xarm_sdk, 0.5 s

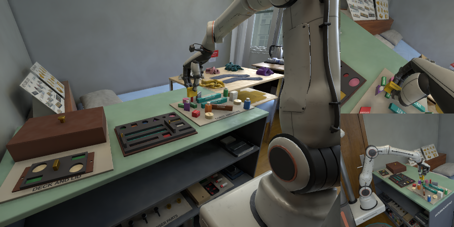R 678 -114 132, -4 2 -100, 100 7 -4, 15, tips 22 48 176, 33 85 178, 9 85 178, -14 61 80, -31 59 72. Base. Camera -72 372 419, 81 -38 -44, -44 -90 -5
arm.set_servo_cartesian([677.8, -113.6, 131.7, -177.5, -1.2, 94.2])
arm.set_gripper_position(95)
arm.move_thumb(21.7, 48.5, 176.2)
arm.move_index(33.4, 85.0, 177.6)
arm.move_middle(8.8, 85.0, 177.6)
arm.move_ring(-14.1, 60.6, 79.8)
arm.move_little(-31.5, 59.2, 72.4)
base.move(0.0, 0.0, 0.0)

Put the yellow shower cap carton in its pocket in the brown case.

arm.set_servo_cartesian([618.1, -6.9, 132.3, -174.4, -2.6, 90.6])
arm.set_gripper_position(5)
arm.move_thumb(22.6, 59.3, 173.1)
arm.move_index(32.6, 80.2, 176.1)
arm.move_middle(8.6, 80.2, 175.9)
arm.move_ring(-14.3, 60.9, 79.7)
arm.move_little(-30.5, 59.2, 72.7)
base.move(0.0, 0.1, 0.0)
